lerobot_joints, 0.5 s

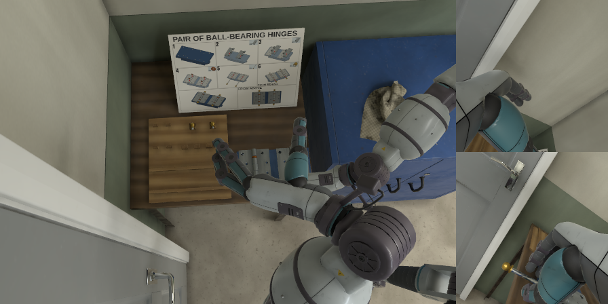R joints 25 73 -57 135 -10 -42 75, 463 -221 73, 31 11 -94, 89 32 33, 22, tips 21 36 153, 30 79 155, 6 79 154. L joints 80 0 -32 121 20 -111 116, 616 -146 707, 43 -82 -37, -85 -51 14, 119, tips 21 14 152, 30 -130 154, 6 -130 154. Torso joints 550. Base. Camera 602 88 1385, 8 -27 -96, -96 -29 0
{"right_j1.pos": 24.7, "right_j2.pos": 73.0, "right_j3.pos": -57.4, "right_j4.pos": 135.0, "right_j5.pos": -9.9, "right_j6.pos": -42.0, "right_j7.pos": 74.8, "right_grip.pos": 19, "right_thumb_x.pos": 21.1, "right_thumb_y.pos": 36.5, "right_thumb_z.pos": 153.2, "right_index_x.pos": 29.7, "right_index_y.pos": 79.2, "right_index_z.pos": 154.8, "right_middle_x.pos": 5.6, "right_middle_y.pos": 79.4, "right_middle_z.pos": 154.1, "left_j1.pos": 80.2, "left_j2.pos": 0.1, "left_j3.pos": -31.9, "left_j4.pos": 120.8, "left_j5.pos": 20.4, "left_j6.pos": -110.8, "left_j7.pos": 116.1, "left_grip.pos": 100, "left_thumb_x.pos": 21.5, "left_thumb_y.pos": 13.5, "left_thumb_z.pos": 151.9, "left_index_x.pos": 29.9, "left_index_y.pos": -129.6, "left_index_z.pos": 153.6, "left_middle_x.pos": 5.8, "left_middle_y.pos": -130.1, "left_middle_z.pos": 154.5, "t1.pos": 550.3, "forward.pos": 0.0, "left.pos": 0.0, "turn_left.pos": 0.0}

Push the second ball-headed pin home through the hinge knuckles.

{"right_j1.pos": 24.3, "right_j2.pos": 67.1, "right_j3.pos": -58.7, "right_j4.pos": 137.7, "right_j5.pos": -10.9, "right_j6.pos": -49.4, "right_j7.pos": 71.1, "right_grip.pos": 19, "right_thumb_x.pos": 21.2, "right_thumb_y.pos": 36.1, "right_thumb_z.pos": 153.1, "right_index_x.pos": 29.5, "right_index_y.pos": 80.0, "right_index_z.pos": 154.8, "right_middle_x.pos": 5.6, "right_middle_y.pos": 79.5, "right_middle_z.pos": 154.1, "left_j1.pos": 80.2, "left_j2.pos": 0.1, "left_j3.pos": -31.9, "left_j4.pos": 120.8, "left_j5.pos": 20.4, "left_j6.pos": -110.8, "left_j7.pos": 116.1, "left_grip.pos": 100, "left_thumb_x.pos": 21.3, "left_thumb_y.pos": 13.5, "left_thumb_z.pos": 151.9, "left_index_x.pos": 29.9, "left_index_y.pos": -129.5, "left_index_z.pos": 153.6, "left_middle_x.pos": 5.7, "left_middle_y.pos": -130.0, "left_middle_z.pos": 154.5, "t1.pos": 550.3, "forward.pos": 0.0, "left.pos": -0.1, "turn_left.pos": 0.0}
